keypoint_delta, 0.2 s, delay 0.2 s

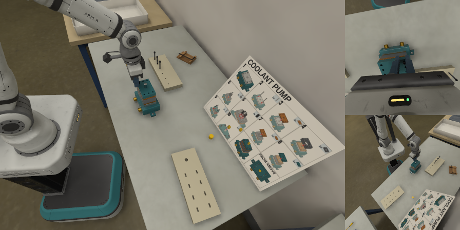R -127 568 549, 0 100 2, -36 -2 93, 15. Base. Camera 693, 5 83 56, 100 -5 0

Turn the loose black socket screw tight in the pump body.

R509500517499499503502500495 B500500500
